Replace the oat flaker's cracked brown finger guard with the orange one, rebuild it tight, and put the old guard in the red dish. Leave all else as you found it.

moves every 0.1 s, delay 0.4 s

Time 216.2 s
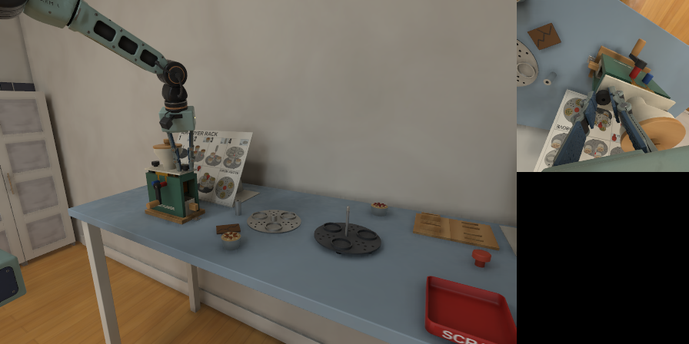C515 R435551465498597526401501488027e380452389

R501501503500441500500
R501500502500440500500
R500501502500442500500
R499501503500447500497
R499500502500467500500
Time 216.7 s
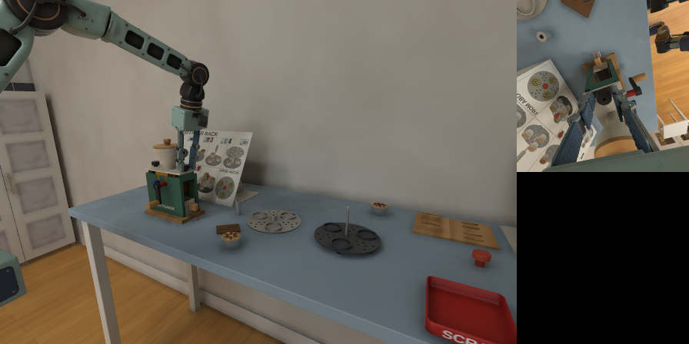C515 R437551466478597513449500414034e392459394

R500500501500487500500
hold
hold
hold
hold
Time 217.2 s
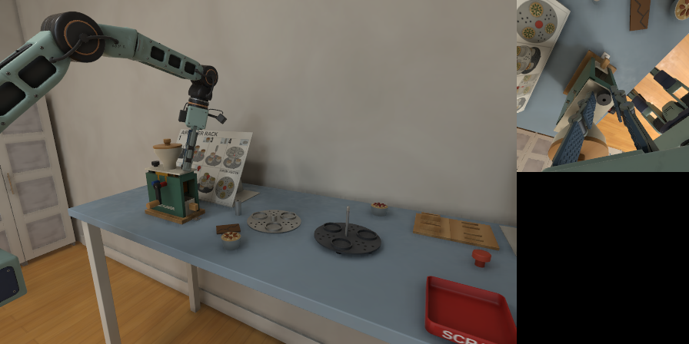C515 R437551467475597491532500405031e402471403

hold
R500500498500524500486
R500499497500549500500e486479483
R499498496501559500500
R498498497500557500500
R497498498499558501500
R497498498499557501500
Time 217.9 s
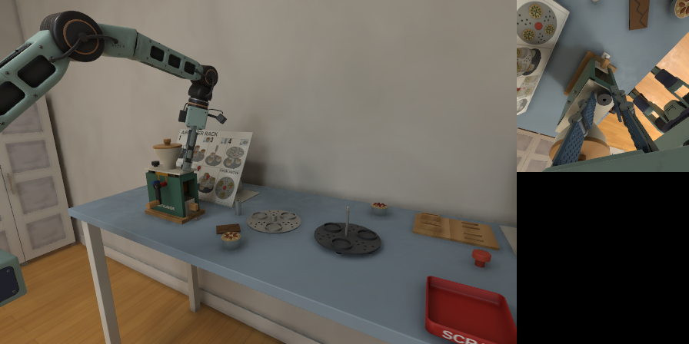C515 R437552467475597495519500402028e402469402

R497498499500558501490
R497498500500553501505
R498498500500534501500
R499498501500509501510
R501498501500478501509
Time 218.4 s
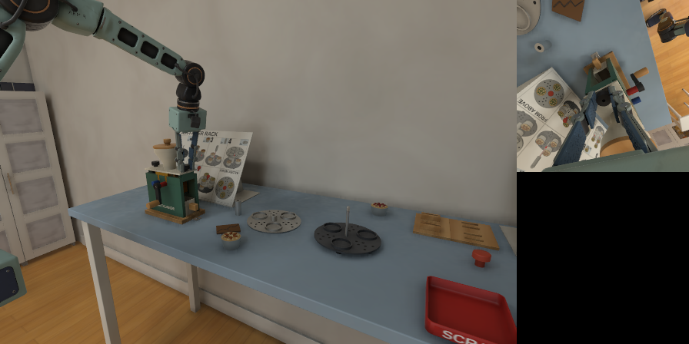C515 R436552465486597521420501440025e388456391

R503500500500453501500
R504501501500442501500
R503501502500441500500
R501501503500442500500
R501501503500441500500e523526521
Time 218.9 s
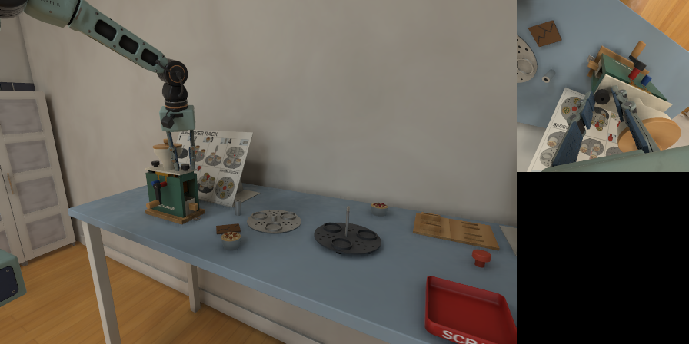C515 R435551465494597525403501474034e382452389

R501501503500441500500
R500500503500446499494
R500500502501466500500
R499500500501492500484
R500500498500522500500
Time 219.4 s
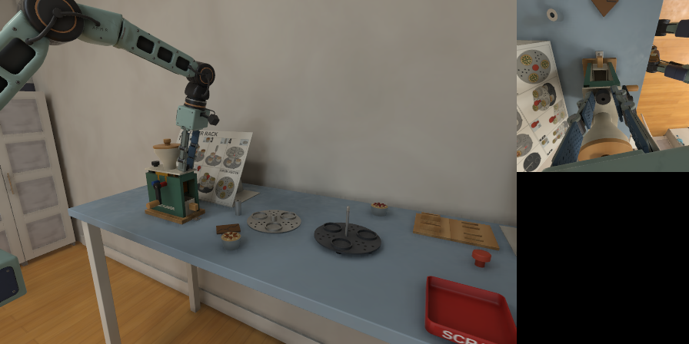C515 R437551466475597505480500402034e398465398

R500500498500547500500
R500500497500557500500
R499500497499558500490
R499500497499558501500
R498500498499558501500
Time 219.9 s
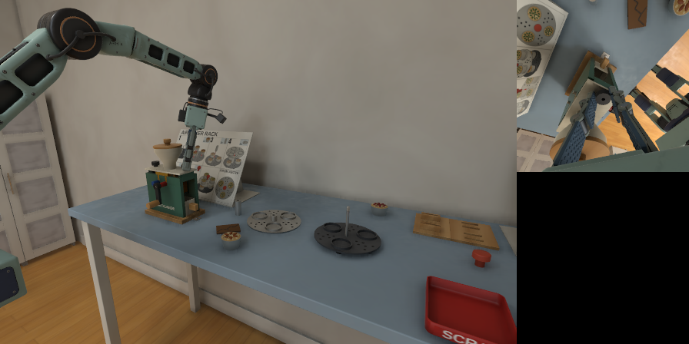C515 R437551467475597496518500402026e401469401

R498500498499559501500
R498500498499554501505
R499500499500533501500
R500500499500508501510
R501500500499478501509
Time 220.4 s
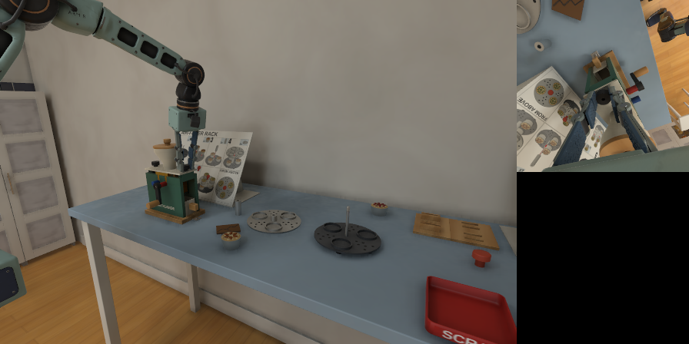C515 R436551465485597522420501440024e388456391

R502500502499453501500e525514512
R504500502500442500500
R502500502500441500500
R501500502500441500500
R501501503500440500500
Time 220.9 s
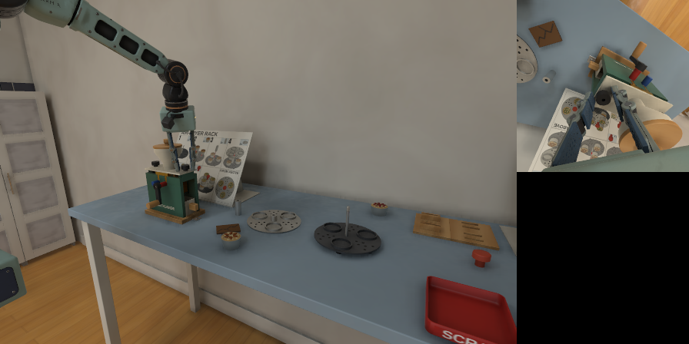C515 R435551465494597525403501474035e383453388

R501501503500441500500
R500500503500445500494
R499500502501466500500
R499501501501491500486
R500500498500523500500
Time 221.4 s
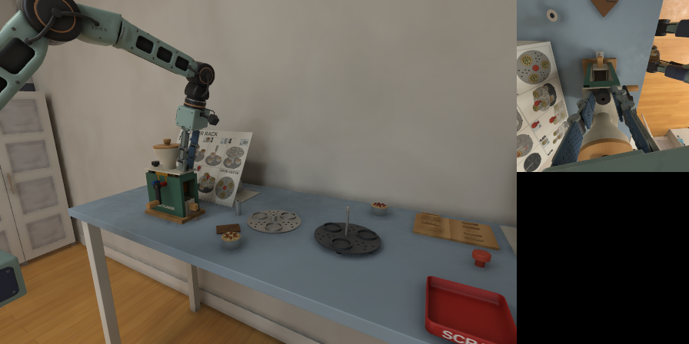C515 R437551466475597505480500402034e398464398

R500500498500547500500
R500500497500557500500e480476482
R499500497499559500500
R499500497499559501500
R498500498499557501500
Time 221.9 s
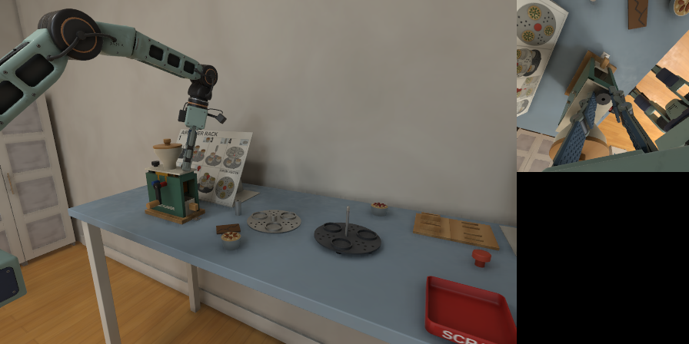C515 R437551467475597496518500402026e401469401

R498499498499559501490
R498499499499554501505
R499499499499534501500
R500499499499507501510
R501499500499477501509
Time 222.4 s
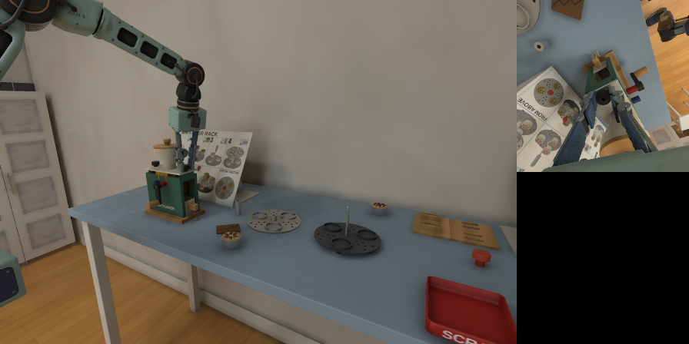C515 R436552465485596522420501440025e388456391

R502500501500453501500
R504501502500443501500
R503501502500441500500
R501501503500441500500
R500500503500440500500
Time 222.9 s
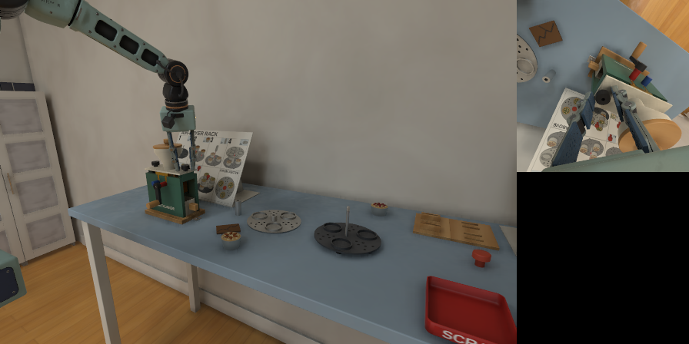C515 R435551465494597525404501473034e382453389

R500501503501441500500
R500501503501446500494
R500500502500466500500
R500500501500491500484
R500500498500523499500e492490494
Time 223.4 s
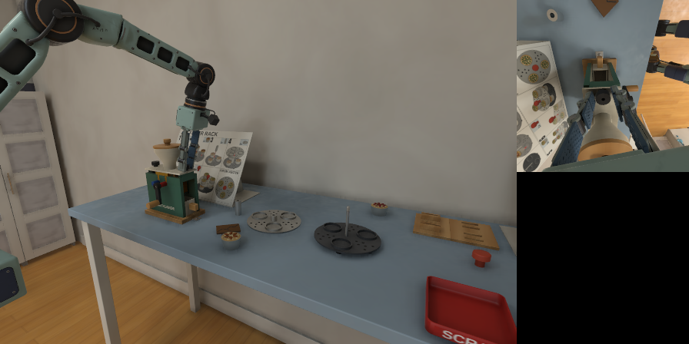C515 R437551466475597505480500402034e398465398

R500500497500547500500
R499499497500556500500
R499499497500558500500
R498499498500559500500
R498499498500558501500
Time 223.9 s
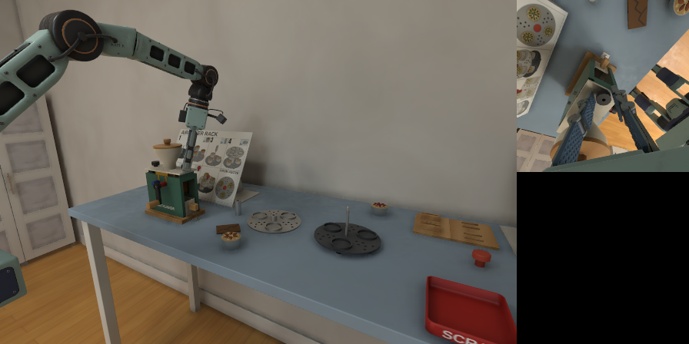C515 R437552467475597495517500401030e401469402

R497499499499558501490
R498499499499553501505
R499499500500533501500
R500499500500509501510
R501499501500478501509
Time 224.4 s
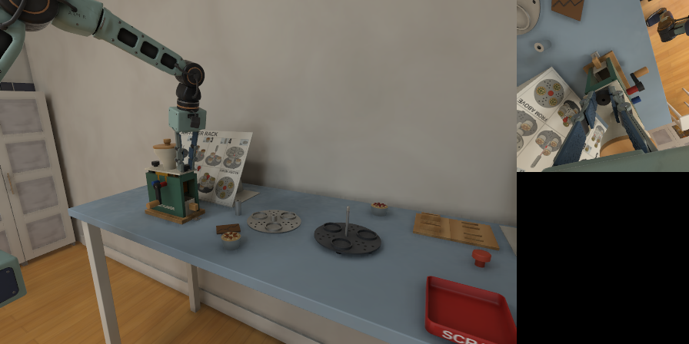C515 R436552465485596522420501440025e388456391

R502500501499453501500
R504501501499443500500
R503501502500442500500
R501500502501441500500e527523519
R501501503500441500500
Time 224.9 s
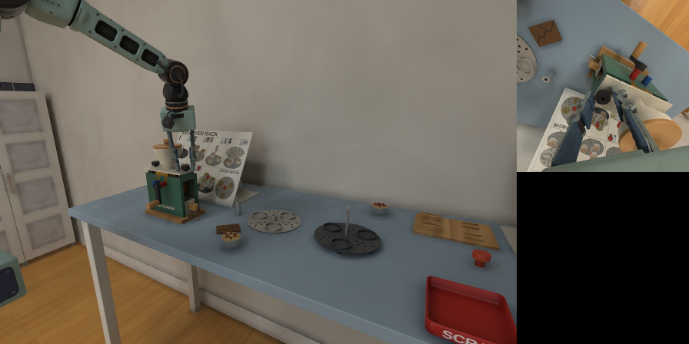C515 R435551465494596526404501474035e382453388

R499501504500442500500
R500501503500445500497
R500500501500465500500
R499500500500488500500
R500500500501498500500
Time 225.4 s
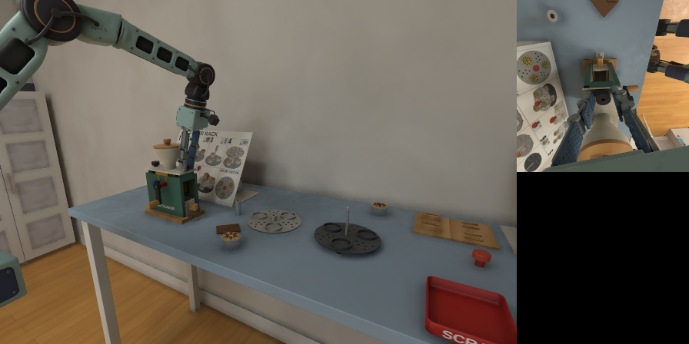C515 R437551466475597505479500402034e398465398

hold
R500500500
hold
hold
hold
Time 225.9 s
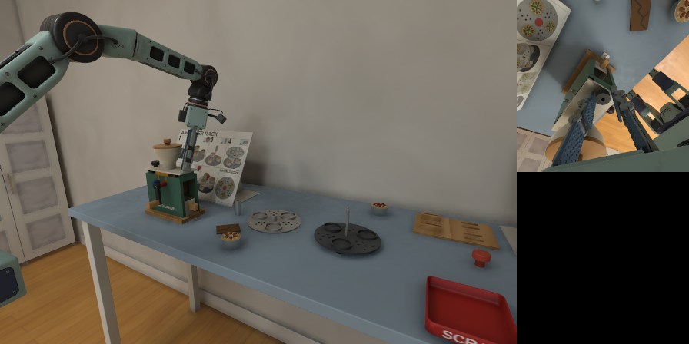C515 R437551467476597492533500406031e402471403

R500500499500525500487
R500500498499550500500
R500499496500558500500
R499499498500557500500
R499499498500559501500
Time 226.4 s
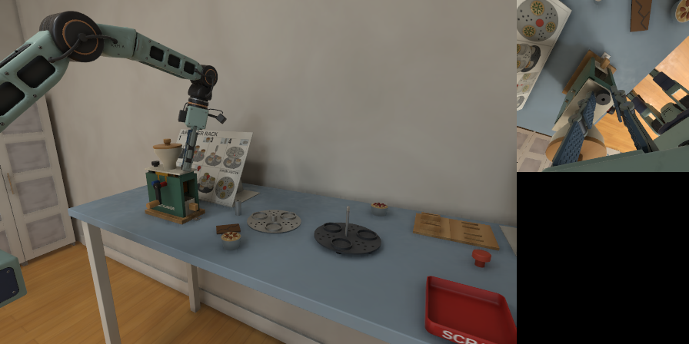C515 R437552467475597493528500404031e402471403

R499499499499557501500
R499499499499557500490
R499499500499554500505
R500499500499533501500
R501499500500508501510
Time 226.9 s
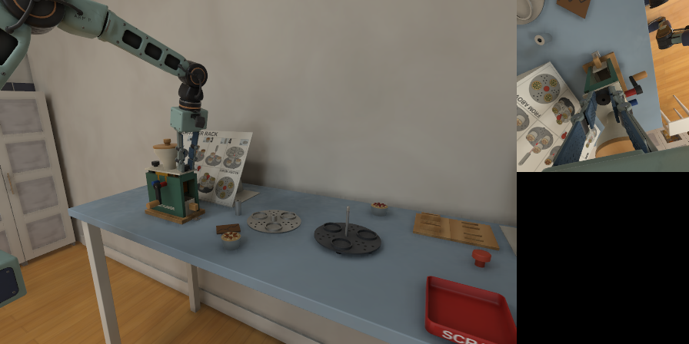C515 R436552465483596520427501432025e392458392

R502499501500478500509
R502500501500453500500
R503501501500442500500e530518515
R502501502500441500500
R500500503500441500500
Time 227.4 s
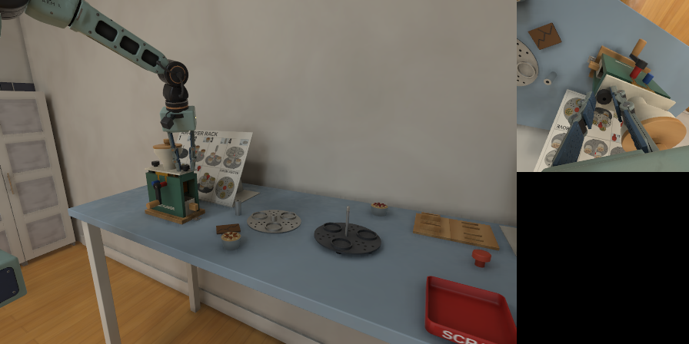C515 R436551465496597526402501482035e381452388

R501500502500441500500
R501501502500441500500
R499501503500446500494
R499500502500466500500
R500500500500492500483
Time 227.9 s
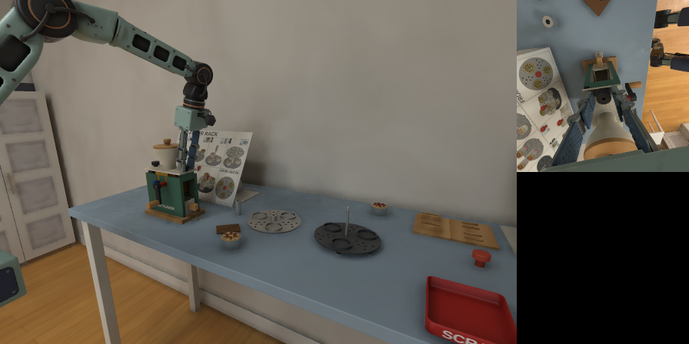C515 R437551466476597508469500405034e395462396

R500500498500522500500
R500500498500547500500
R500500497500558500500
R499500498500559500500
R499500498499559500500
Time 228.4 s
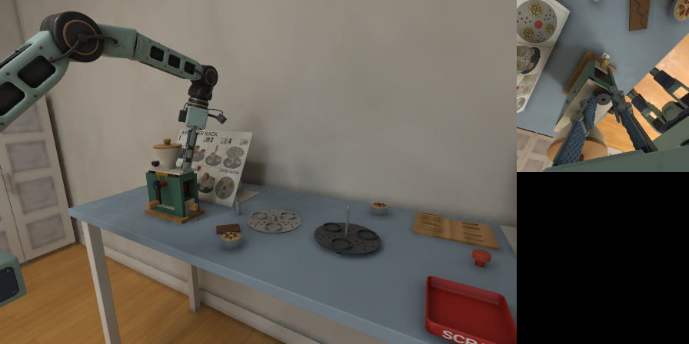C515 R437552467475597493527500404026e402471403

R499499498499559500490
R498500499499557501500
R498500500500553501505
R499499500500533501500
R501499500500509501510
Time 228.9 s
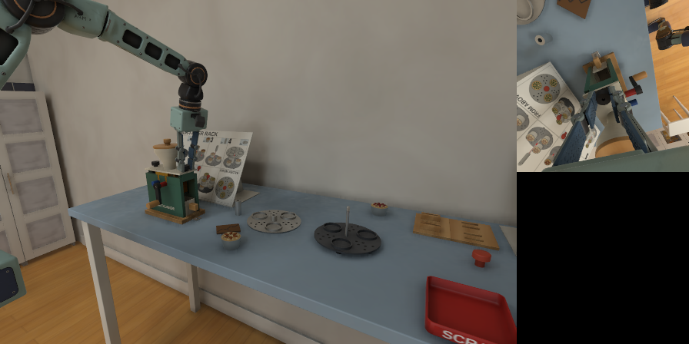C515 R436552465483597519427501432025e392458393

R502499501500478501509e510506507
R502501501499453500500
R503501502499443500500
R502500502500441501500
R501500502501441500500
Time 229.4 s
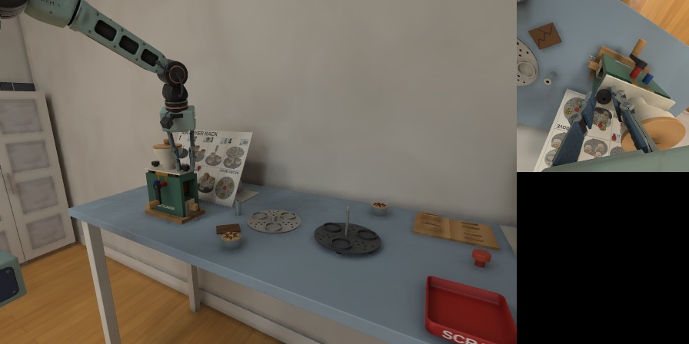C515 R436551465496597526402501482035e381452388

R501501502500442500500
R500501503500442500500
R500501503500445500494
R499500502500465500500
R499500500500492500485
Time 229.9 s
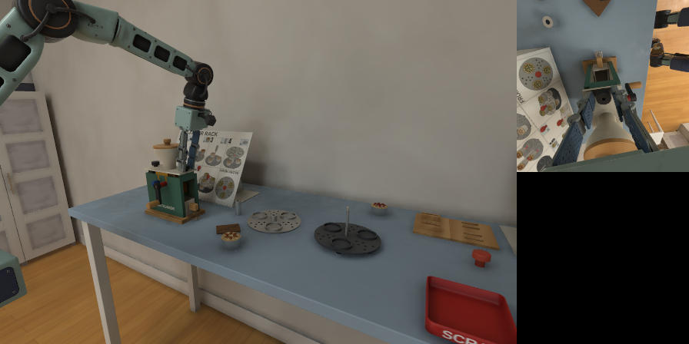C515 R437551466476597508469500405034e395462396

R500500498501523500500
R500500498501547500500
R500500497500557500500
R499500498499559500500
R499500498499558501500
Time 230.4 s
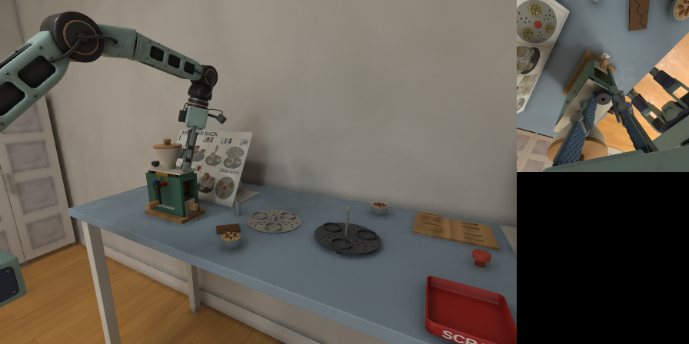C515 R437552467475597493526500403027e402471403

R499500499499558501490
R498500499499558501500
R498500500499554501505
R499499500499533501500
R501499500499509501510
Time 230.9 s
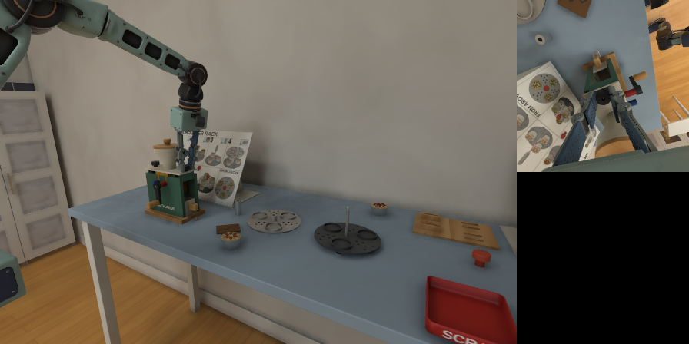C515 R436552465483597519427501431025e392458392

R502499501500478501509
R502501501500453501500e524513511
R503501501500443500500
R502501502500441500500
R501500502500442500500
